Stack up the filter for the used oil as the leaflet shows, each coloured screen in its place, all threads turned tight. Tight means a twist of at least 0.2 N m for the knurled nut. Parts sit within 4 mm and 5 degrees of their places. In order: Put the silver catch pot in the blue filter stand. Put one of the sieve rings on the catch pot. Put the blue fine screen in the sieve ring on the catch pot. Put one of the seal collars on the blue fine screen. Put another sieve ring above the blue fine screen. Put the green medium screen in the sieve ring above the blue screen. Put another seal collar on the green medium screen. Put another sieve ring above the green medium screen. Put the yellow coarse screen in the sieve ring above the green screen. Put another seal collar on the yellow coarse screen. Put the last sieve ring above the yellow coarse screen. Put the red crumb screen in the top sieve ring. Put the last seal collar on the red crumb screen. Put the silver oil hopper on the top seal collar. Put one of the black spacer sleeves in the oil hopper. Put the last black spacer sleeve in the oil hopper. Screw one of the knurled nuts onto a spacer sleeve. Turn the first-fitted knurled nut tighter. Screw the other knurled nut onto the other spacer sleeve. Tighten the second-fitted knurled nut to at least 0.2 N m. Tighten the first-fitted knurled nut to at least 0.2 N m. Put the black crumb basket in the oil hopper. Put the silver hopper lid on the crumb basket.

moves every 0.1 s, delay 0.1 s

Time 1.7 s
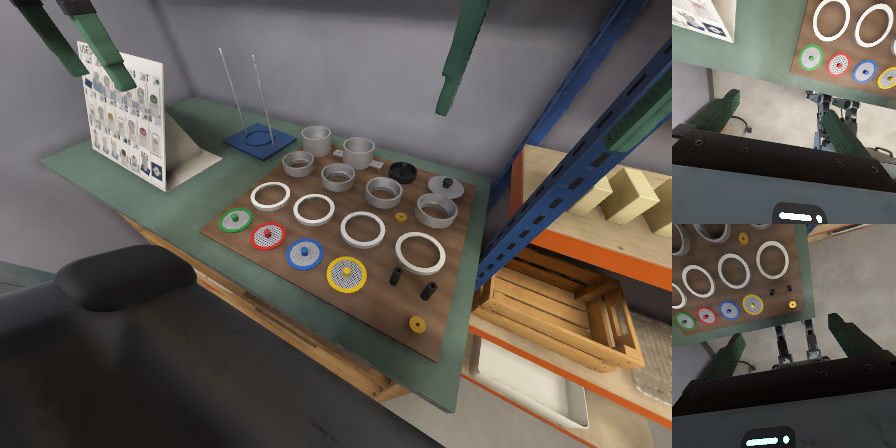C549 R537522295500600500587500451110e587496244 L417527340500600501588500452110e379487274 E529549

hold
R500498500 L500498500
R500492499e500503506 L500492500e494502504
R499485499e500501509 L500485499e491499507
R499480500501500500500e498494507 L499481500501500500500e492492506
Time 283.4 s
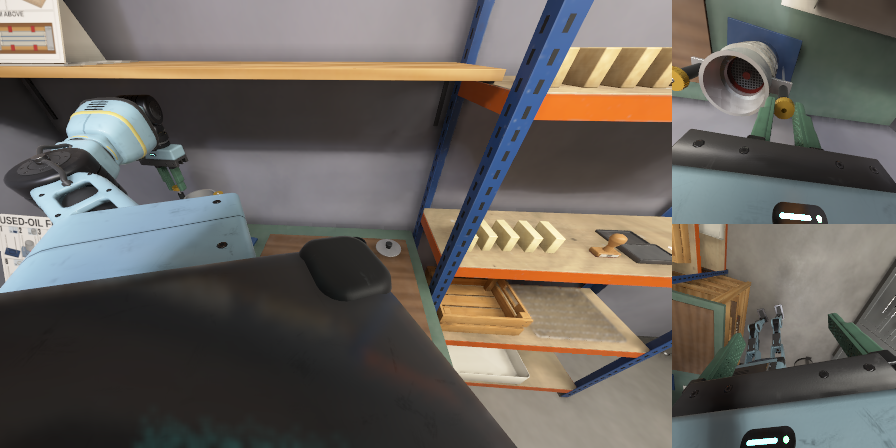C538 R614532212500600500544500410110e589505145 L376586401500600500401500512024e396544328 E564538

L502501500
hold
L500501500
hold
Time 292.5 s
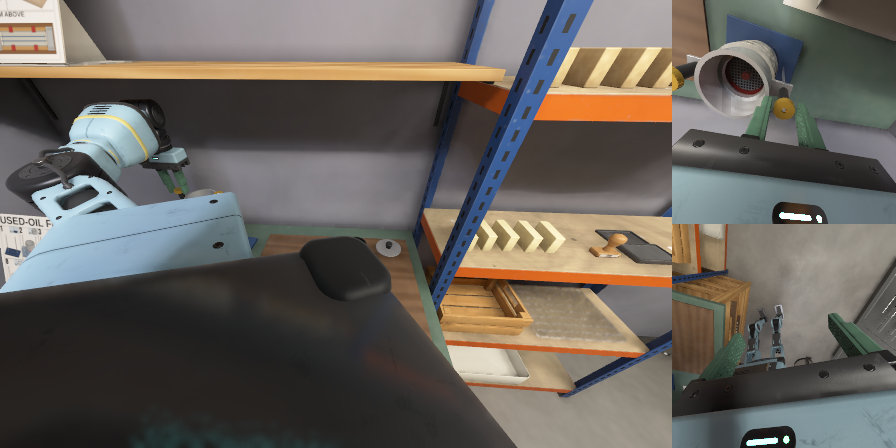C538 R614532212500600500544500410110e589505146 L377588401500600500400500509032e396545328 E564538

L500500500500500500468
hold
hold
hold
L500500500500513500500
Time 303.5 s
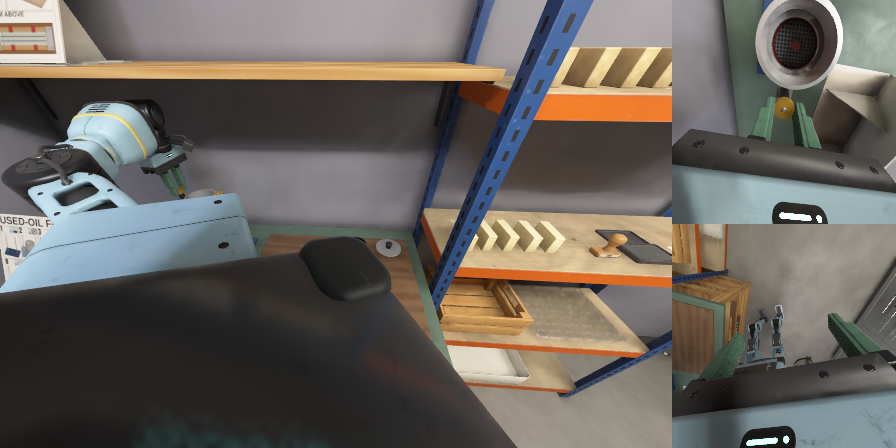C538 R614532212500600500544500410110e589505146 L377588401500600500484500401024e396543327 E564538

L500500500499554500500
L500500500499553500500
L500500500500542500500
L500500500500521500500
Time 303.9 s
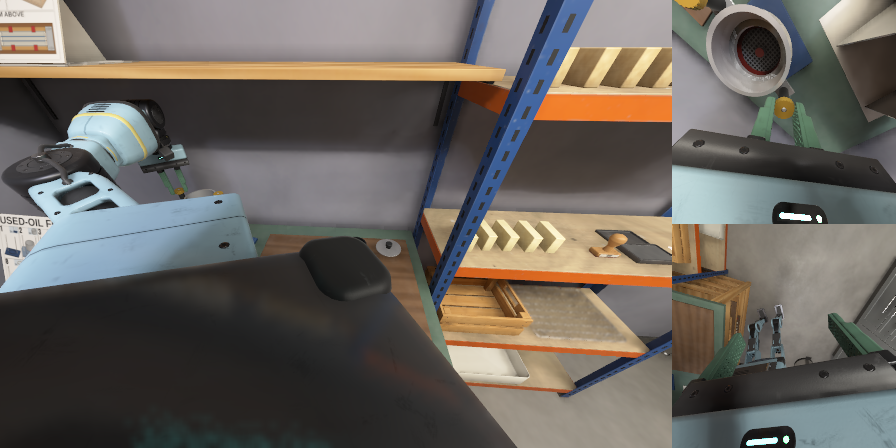C538 R614532212500600500544500410110e589505146 L377588401500600500412500452024e396543328 E564538

hold
hold
hold
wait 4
L500501500500500500510
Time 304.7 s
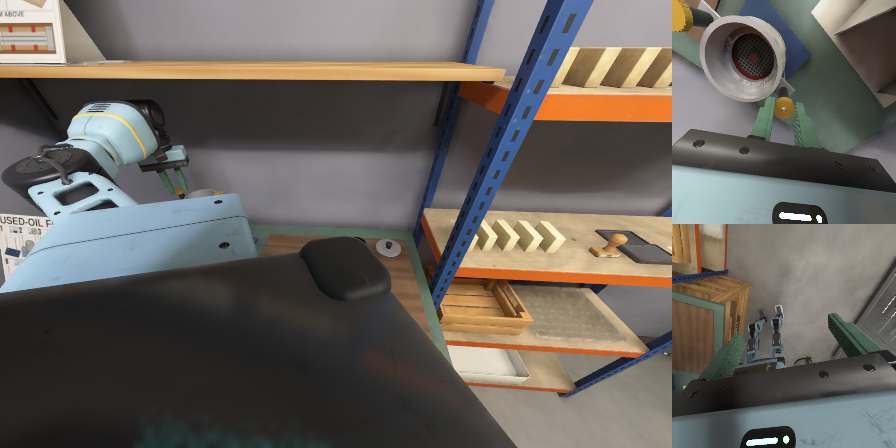C538 R614532212500600500544500410110e589505146 L377588401500600500408500461024e396543328 E564538

L500501500500500500508
L500500500
hold
L500500500500496500500
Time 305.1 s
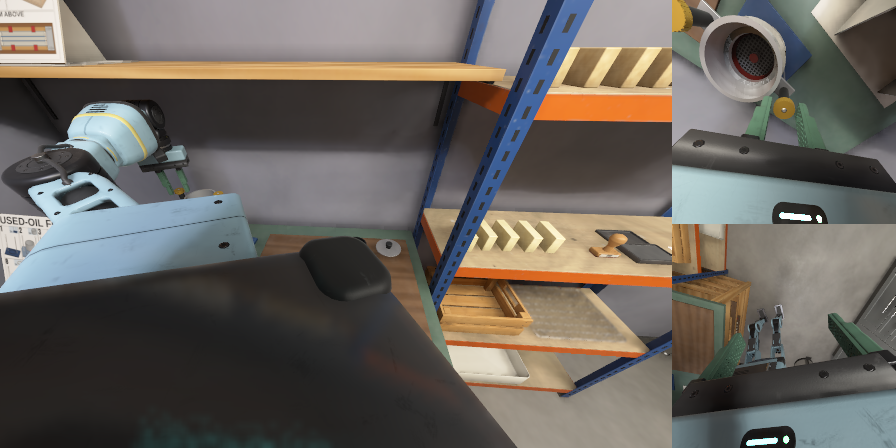C538 R614532212500600500544500410110e589505146 L377588401500600500408500461032e396543327 E564538

L500501500500488500500
L500501500500475500500
L500500500500460500500
L500500500500451500500
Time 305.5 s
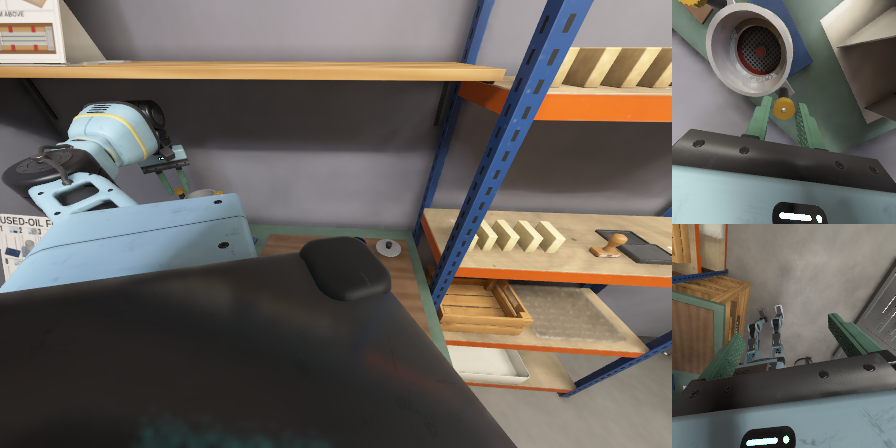C538 R614532212500600500544500410110e589505146 L376588401500600500423500437032e396543328 E564538

L500500500500448500500
L500500500500447500500
L500500500501448500500
L500500500501448500500
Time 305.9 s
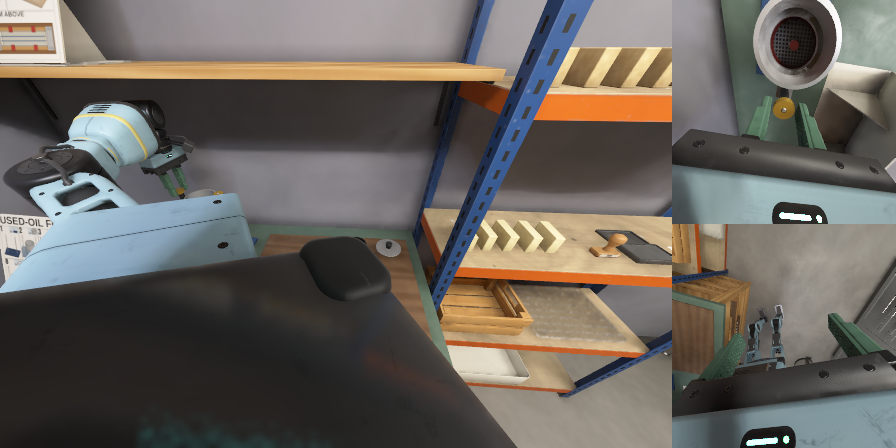C538 R614532212500600500544500410110e589505146 L376588401500600500491500400032e396544328 E564538

L500500500500447500500
L500500500500447500500
L500500500500447500500
L500500500500447500500
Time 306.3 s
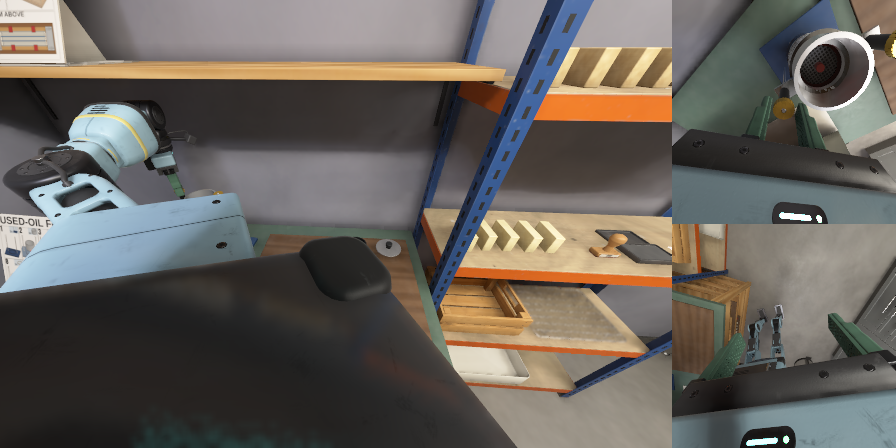C538 R614532212500600500544500410110e589505146 L377588401500600500566500425032e396544327 E564538

L500500500500448500500
L500500500501447500500
L500500500501447499500
L500500500500448499500e501497500
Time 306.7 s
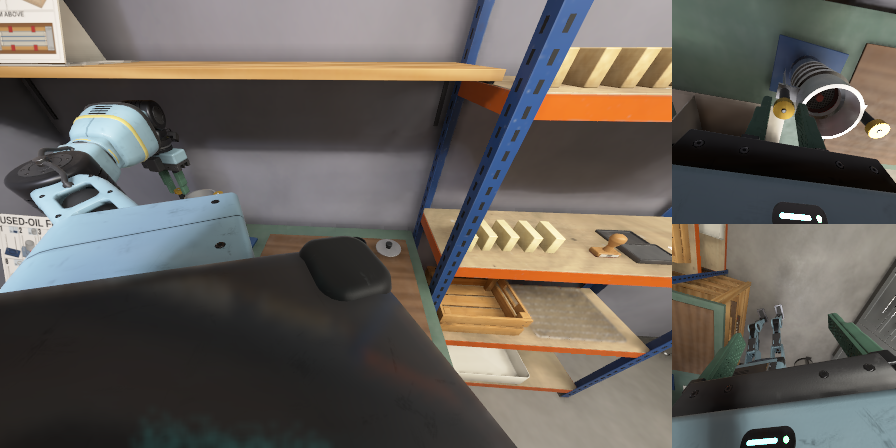C538 R614532212500600500544500410110e589505146 L377588401499600500600501495032e396544328 E564538

L500500500500447500500
L500500500500447500500
L500500500501447500500
L500500500501447500500
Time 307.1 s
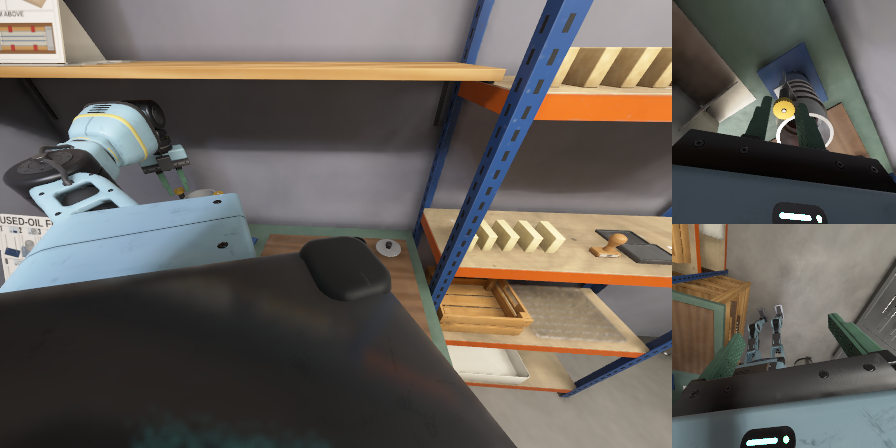C538 R614532212500600500544500410110e589505146 L376588401500600500579500562032e396544328 E564538

L500500500500448500500
L500500500500448499500
L501500500501447500500
L500500500501447500500
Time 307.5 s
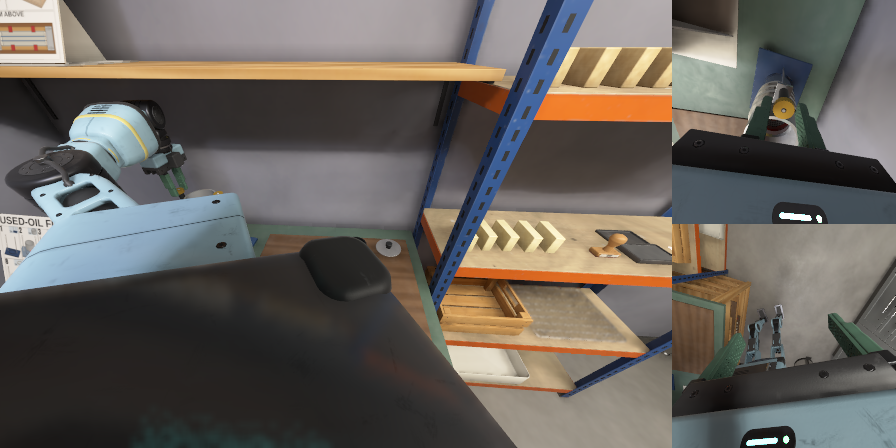C538 R614532212500600500544500410110e589505146 L377588401500600500500500600032e396544328 E564538

L500500500500447500500
L500500500500447500500
L500500500500447500500
L500500500501447500500
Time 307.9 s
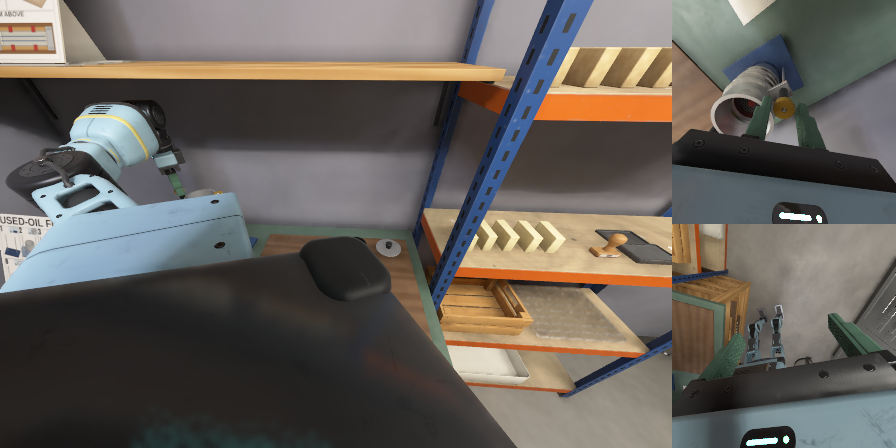C538 R614532212500600500544500410110e589505146 L377588401500600500427500569032e396545328 E564538

L500500500501447500500
L500500500500459500500
L500500500500481500500
hold
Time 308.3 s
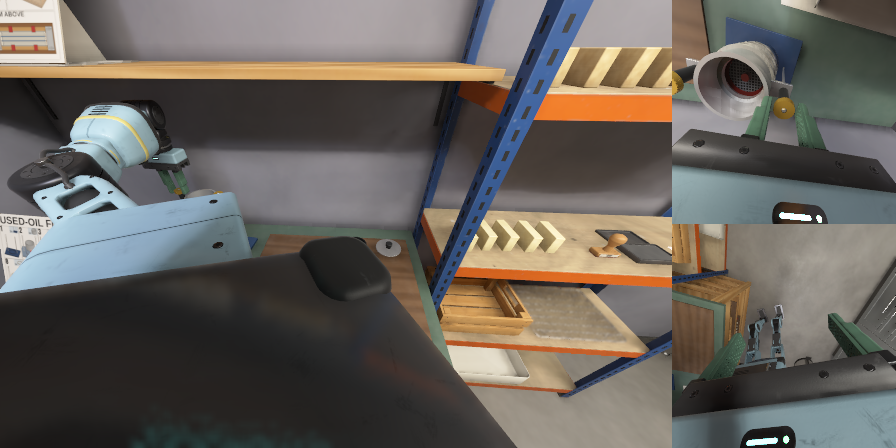C538 R614532212500600500544500410110e589505146 L377588401500600500401500512032e396545328 E564538

hold
L500500500500500500468
hold
hold
hold
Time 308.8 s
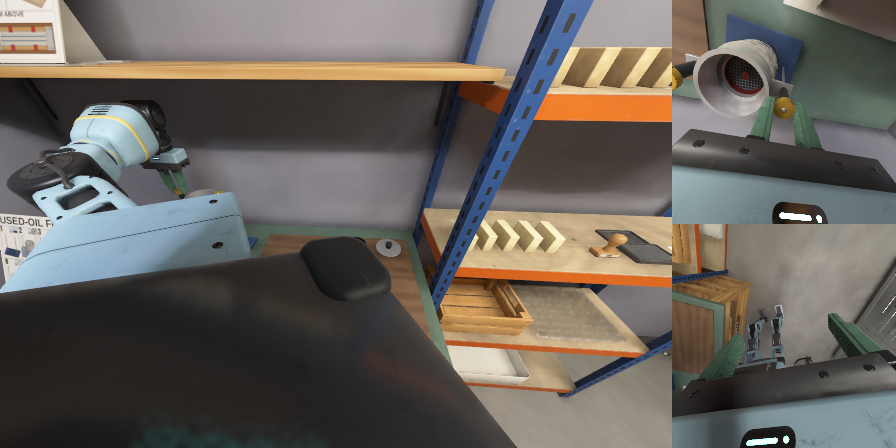C538 R614532212500600500544500410110e589505146 L377588401500600500400500508025e396545328 E564538

L500500500500513500500
L500500500500535500500
L500500500500549500500
L500500500499553500500
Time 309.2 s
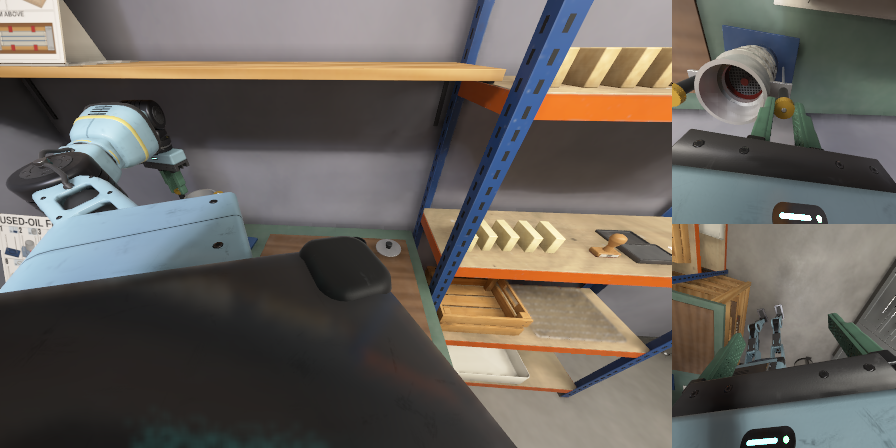C538 R614532212500600500544500410110e589505146 L376588401500600500405500533025e396545328 E564538

L500500500499554500500
L500500500500554500500
L500500500500554500500
L500500500499554500500
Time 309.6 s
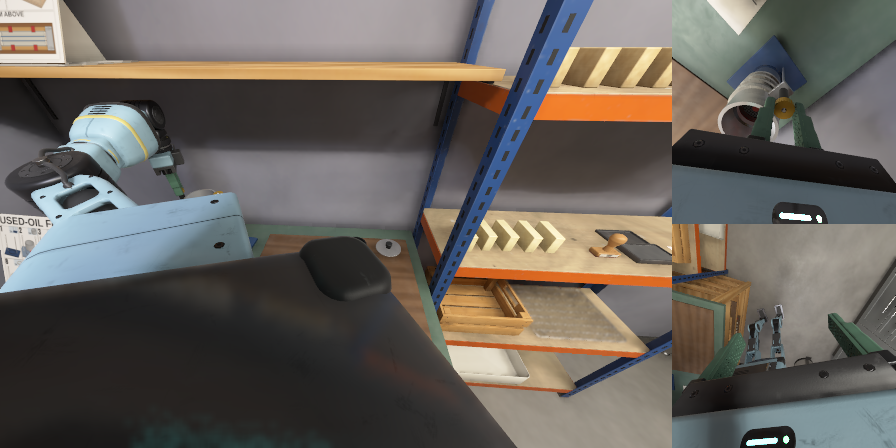C538 R614532212500600500544500410110e589505146 L376588401500600500450500587025e396545328 E564538

L500500500499554500500
L500500500500554500500
L500500500500554500500
L500500500499554501500
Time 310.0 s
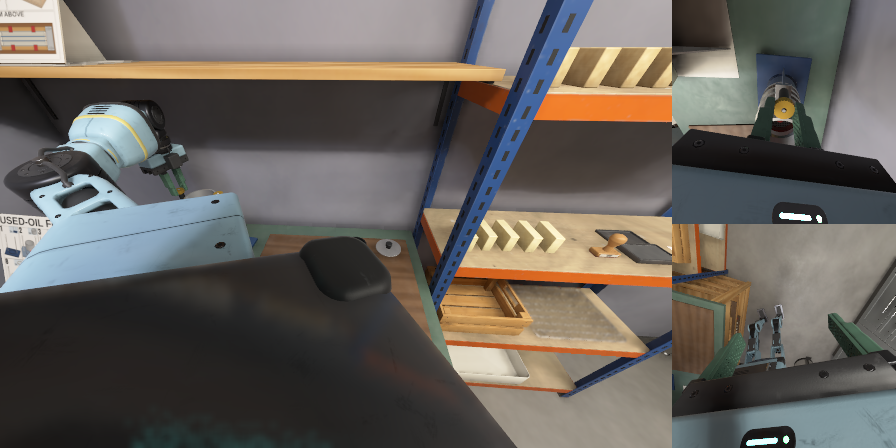C538 R614532212500600500544500410110e589505146 L376588401500600500540500592025e396544327 E564538

L500500500499554501500
L500500500499554500500
L500500500499554500500
L500500500500554501500
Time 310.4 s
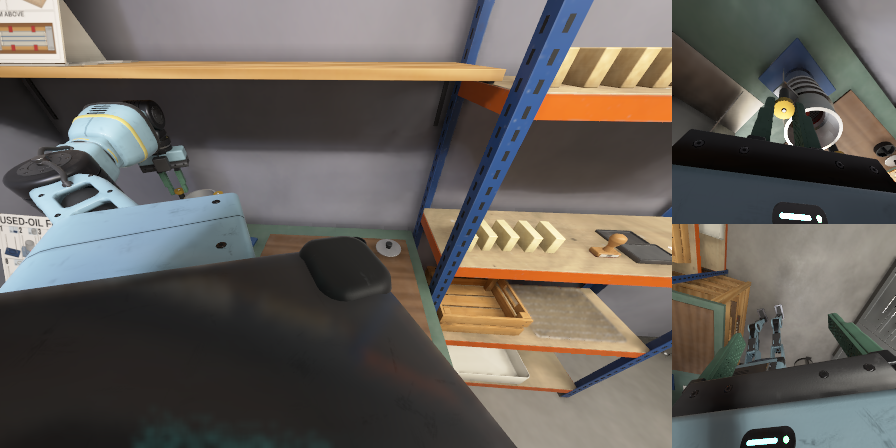C538 R614532212500600500544500410110e589505146 L376588401500600500594500533025e396544328 E564538

L500500500500554501500
L500500500499554501500
L500500500499554501500
L500500500500554500500
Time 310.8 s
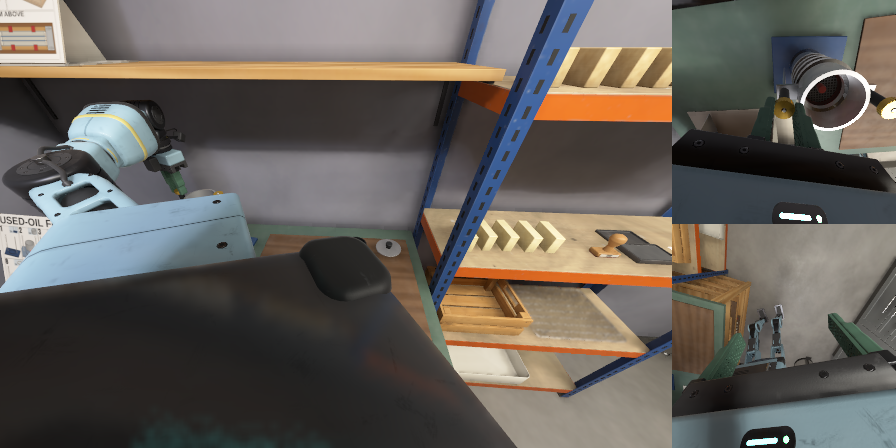C538 R614532212500600500544500410110e589505146 L377588401500600500588500453025e396544328 E564538

L500500500500554500500
L500500500500554500500
L500500500500555500500
L500500500500555500500
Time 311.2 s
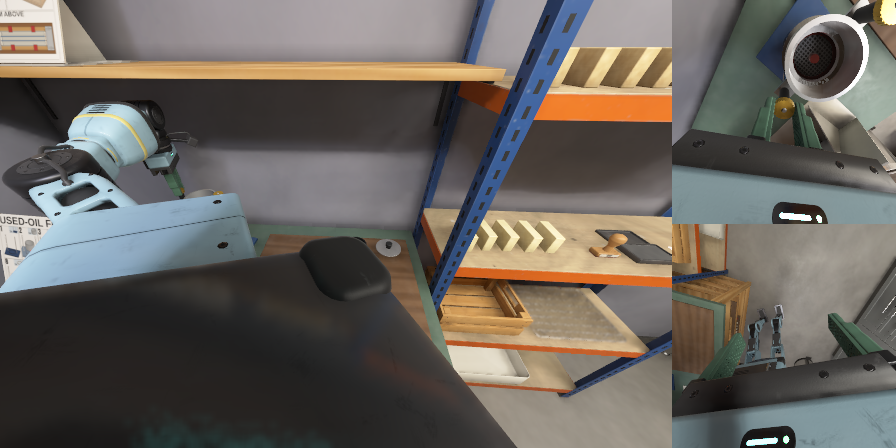C538 R614532212500600500544500410110e589505146 L376588401500600500525500403025e396544327 E564538

L500500500500554501500
L500500500500554501500
L500500500499555500500
L500499500499555500500
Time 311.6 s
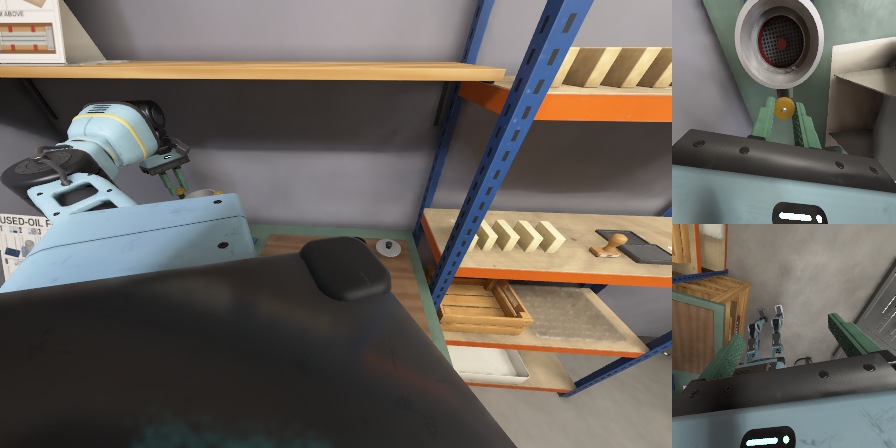C538 R614532212500600500544500410110e589505146 L376588401500600500446500416025e396544327 E564538

L500499500500541500500
L500499500500519501500
L500499500500505501500
hold
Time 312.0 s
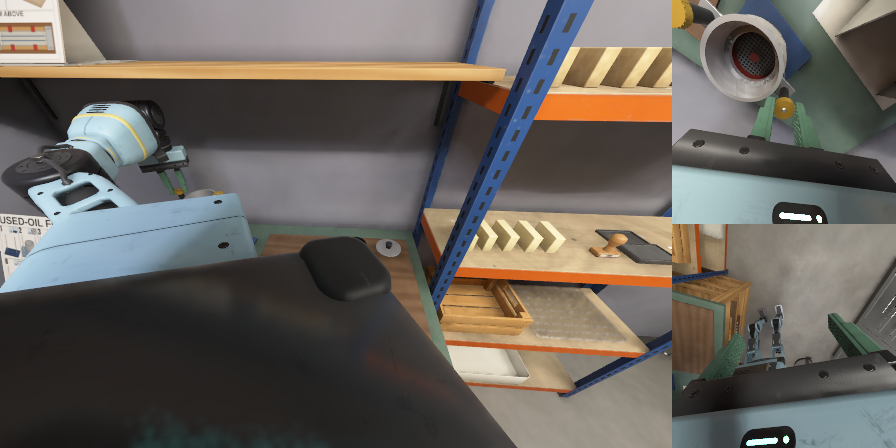C538 R614532212500600500544500410110e589505145 L376588401500600500409500459024e396543327 E564538

hold
L500499500500500500500
L500499500500500500510
L500499500500500500508
hold
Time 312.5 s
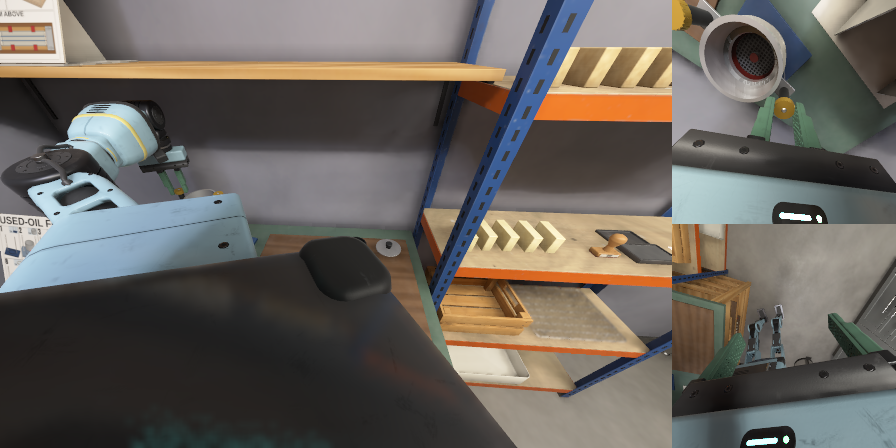C538 R614532212500600500544500410110e589505146 L376588401500600500408500461031e396543327 E564538

hold
L500501500500499500500
L500501500500492500500
L500501500500483500500
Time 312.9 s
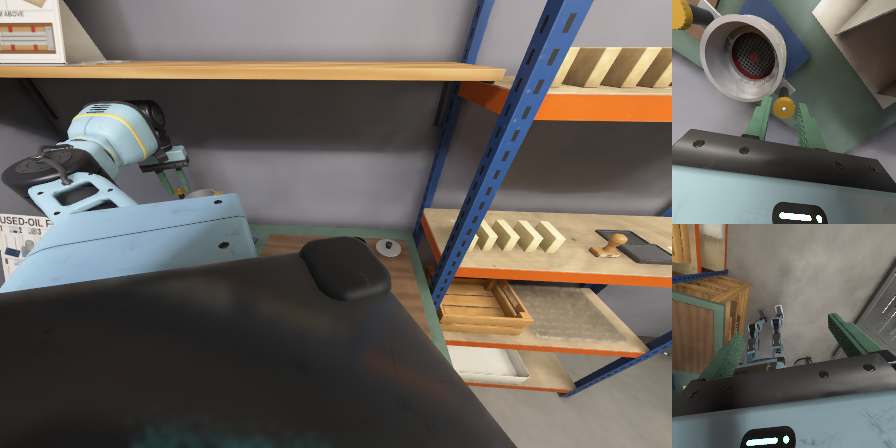C538 R614532212500600500544500410110e589505146 L376588401500600500409500458032e396543327 E564538

L500500500500468500500
L500500500500454500500
L500500500500449500500
L501500500500447500500
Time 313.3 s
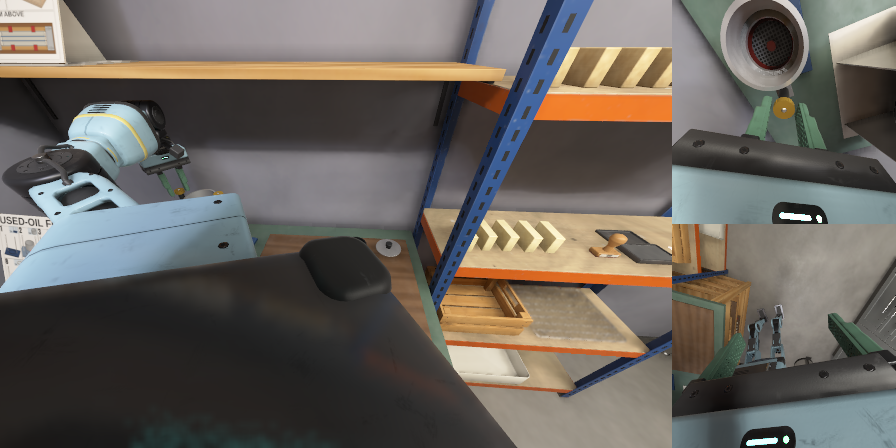C538 R614532212500600500544500410110e589505146 L376588401500600500444500417032e396544328 E564538

L501500500501447500500
L500500500501448500500
L499500499500447500500
L500500500500447499500
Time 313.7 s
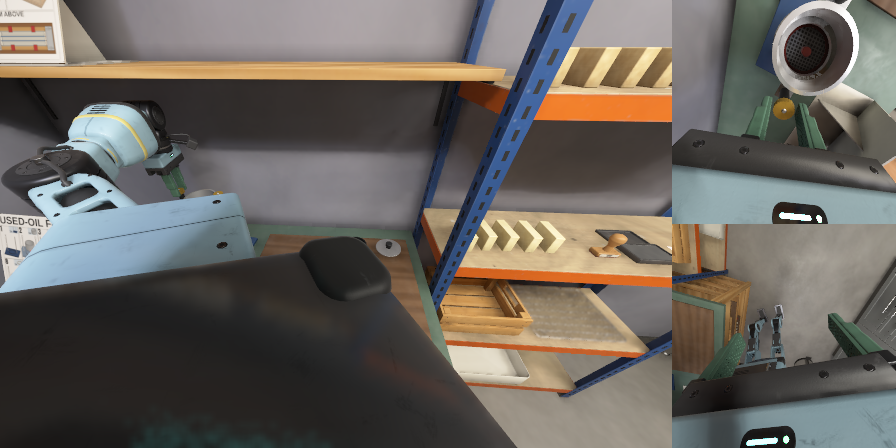C538 R614532212500600500544500410110e589505146 L377588401500600500521500402032e396544327 E564538

L500500500500447500500
L500500500500447500500
L500500500500447500500
L500500500501448500500
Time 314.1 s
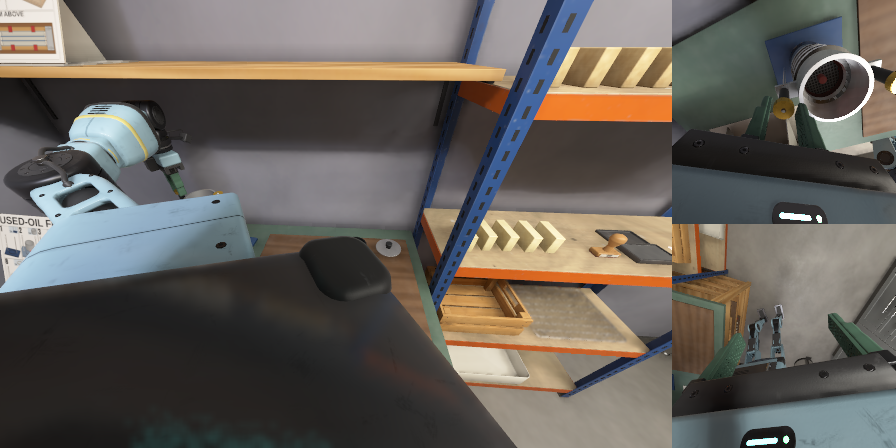C538 R614532212500600500544500410110e589505146 L377588401500600500585500448032e396544328 E564538

L500500500501448500500
L500500500500447499500e501497500
L500500500500447499500
L500500500500447500500
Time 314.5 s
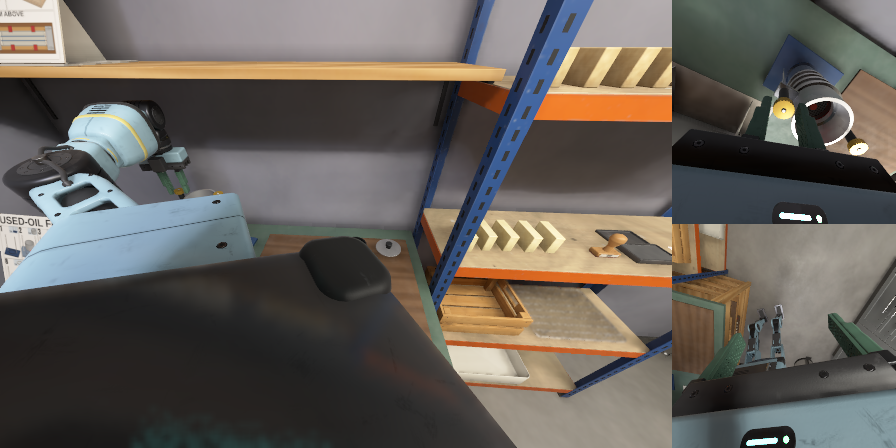C538 R614532212500600500544500410110e589505146 L376588401500600500597500526032e396544327 E564538

L500500500501448500500
L500500500501448500500
L500500500500447500500
L500500500500447500500
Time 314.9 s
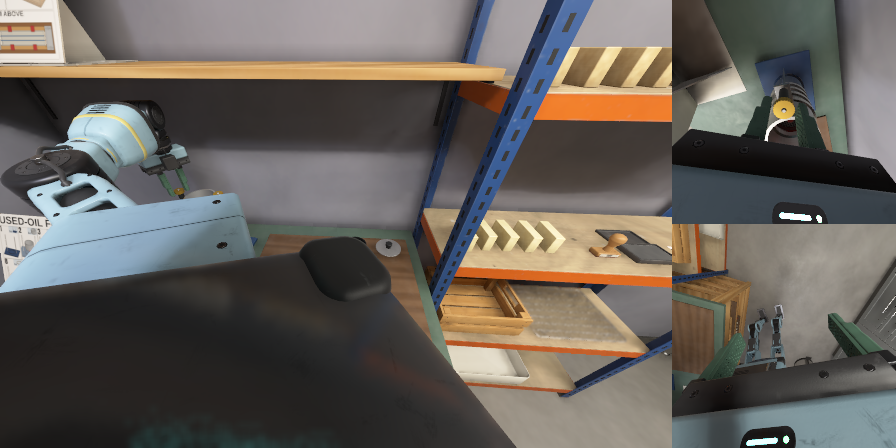C538 R614531212500600500544500410110e589505146 L376588401500600500549500587032e396544327 E564538

L500500500500447500500
L500500500501447500500
L500500500501447500500
L500500500501448499500
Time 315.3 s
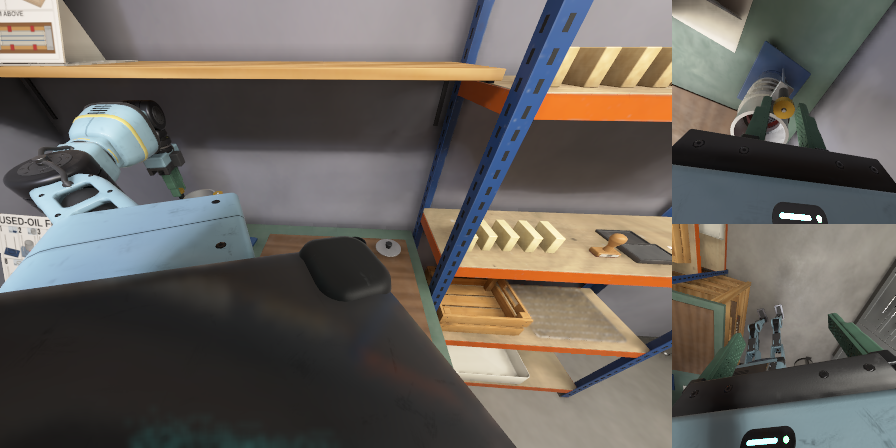C538 R614532212500600500544500410110e589505145 L376588401499600500470500595032e396544328 E564538

L500500500500447499500
L500500500500447500500
L500500500500447500500
L500500500500452500500
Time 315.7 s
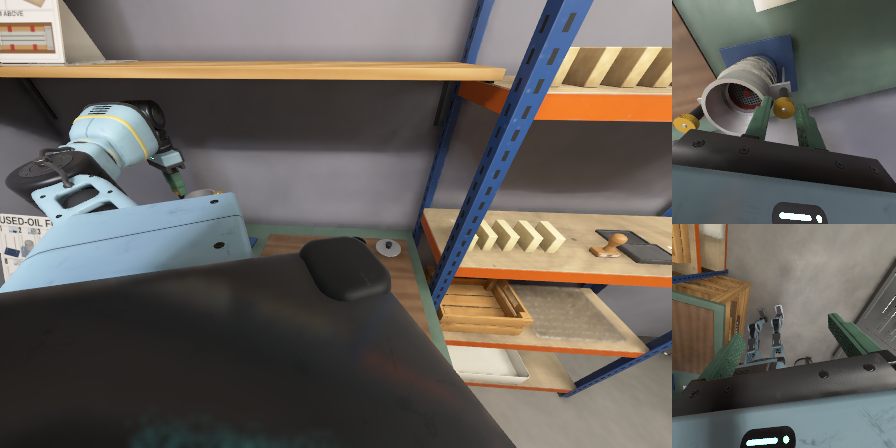C538 R614532212500600500544500410110e589505145 L376588401500600500410500544032e396545328 E564538

L500500500500470500500
hold
hold
L500500500500500500468
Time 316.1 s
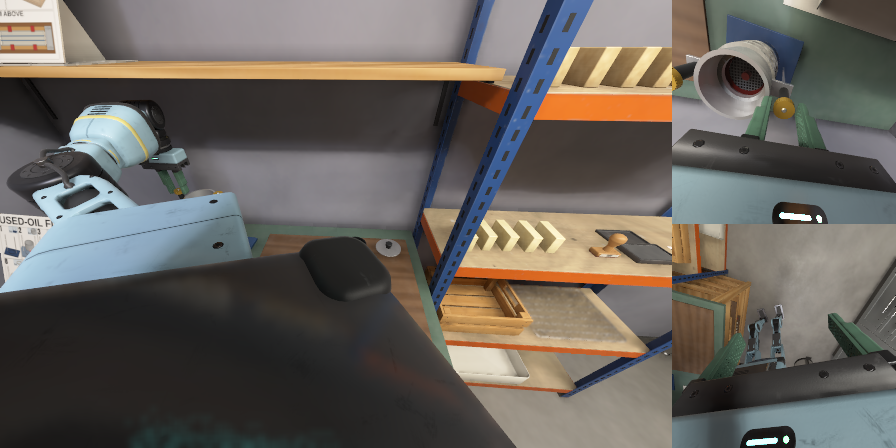C538 R614532212500600500544500410110e589505146 L376588401500600500400500509032e396545328 E564538

hold
hold
hold
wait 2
L500500500500504500500
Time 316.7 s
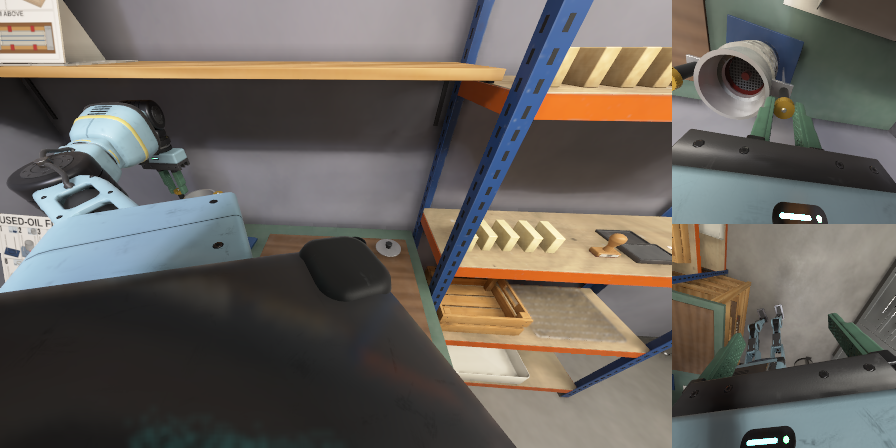C538 R614532212500600500544500410110e589505146 L376588401500600500400500509025e396545328 E564538

L500500500500523500500
L500500500500543500500
L500500500500552500500
L500500500500555500500
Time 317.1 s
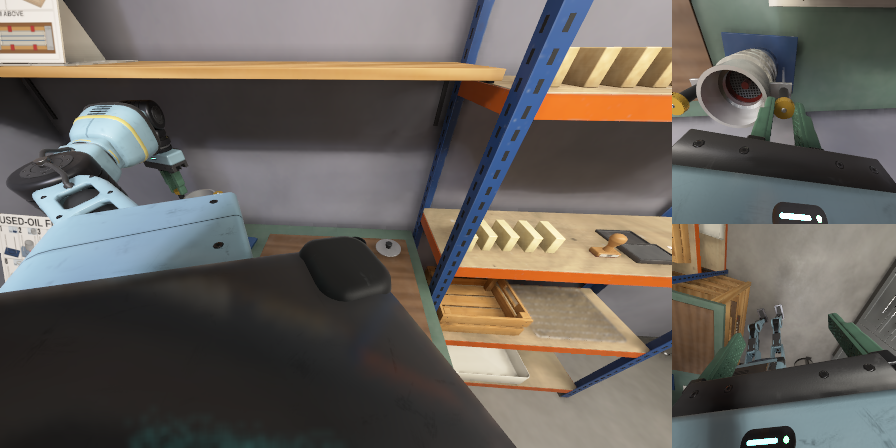C538 R614532212500600500544500410110e589505146 L376588401500600500409500541025e396545328 E564538

L500500500500555501500
L500500500500554501500
L500500500500554500500
L500500500500555500500
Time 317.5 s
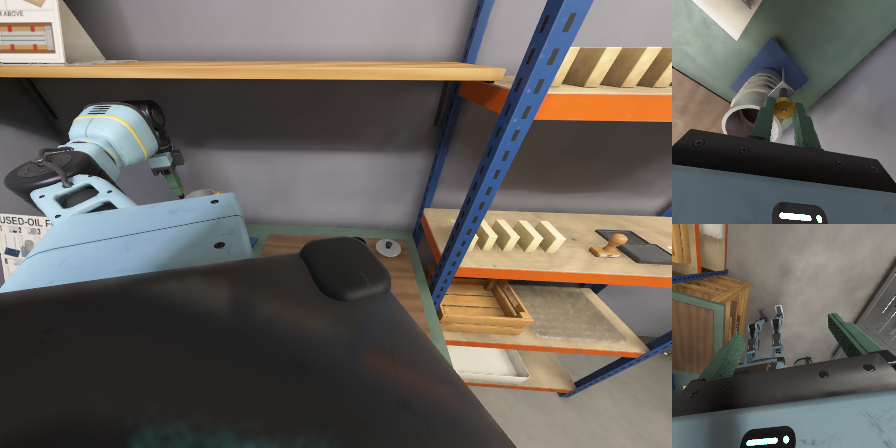C538 R614532212500600500544500410110e589505146 L376588401500600500459500591025e396544327 E564538

L500500500499555500500
L500500500499554500500
L500500500500554501500
L500500500500555501500
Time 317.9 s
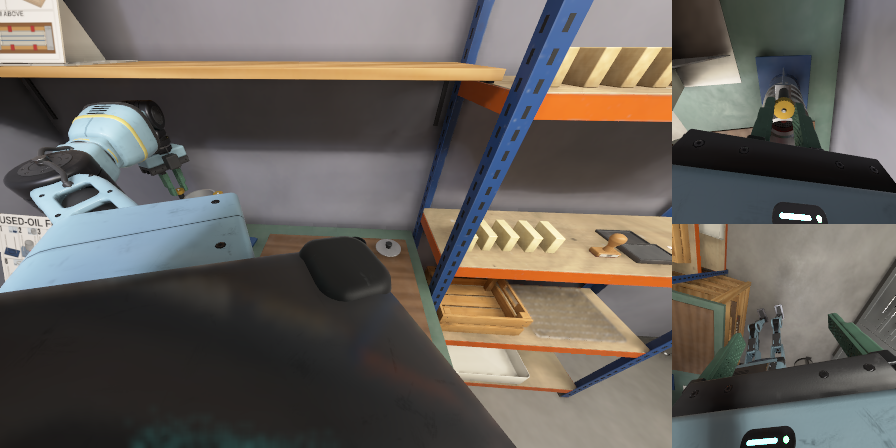C538 R614532212500600500544500410110e589505146 L376588401500600500549500587025e396544328 E564538

L500500500499555500500
L500500500499554500500
L500500500499554501500
L500500500500554501500
